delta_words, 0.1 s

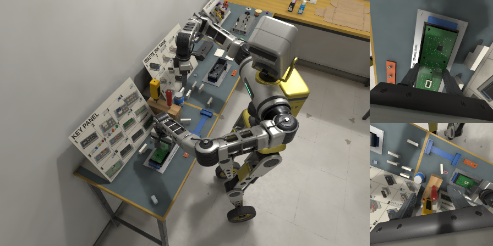R 6 828 935, -1 100 1, 16 1 -99, 76. L -83 1071 694, 0 100 -2, -90 1 45, 57. Base. Camera 1960, 1 78 62, 100 -2 0

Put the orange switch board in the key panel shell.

R right 0 L down 7 tipaway 0 close 6 B500500500
